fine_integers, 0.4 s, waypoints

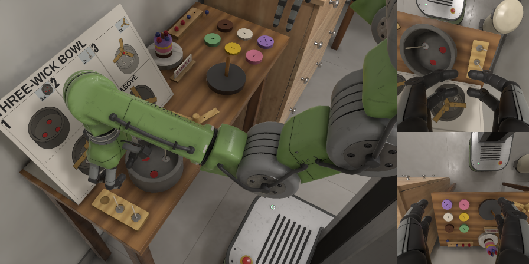R 328 -321 217, 0 0 -100, 0 100 0, 126, tips 18 -74 147, 18 74 147, -18 74 147, -18 -74 147. L 474 291 120, 0 -1 -100, -16 99 -1, 16, tips 18 16 131, 18 -16 131, -18 -15 131, -18 15 131. Base. Camera 146 521 793, 28 -50 -82, -86 -51 1
32788,-32102,21708,-1,-31399,-22,12610,1842,-7382,14668,1842,7363,14674,-1842,7364,14674,-1842,-7364,14674,47370,29112,12012,2485,-31306,127,1558,1843,1590,13081,1842,-1568,13096,-1842,-1543,13073,-1842,1549,13073,0,0,0

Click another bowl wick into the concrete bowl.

32775,-32110,21699,0,-31405,-14,12610,1842,-7381,14669,1842,7362,14675,-1842,7362,14675,-1842,-7362,14675,47962,33806,10384,3080,-31292,-66,1527,1843,1542,13076,1842,-1527,13091,-1842,-1569,13068,-1842,1574,13067,-13,3,0
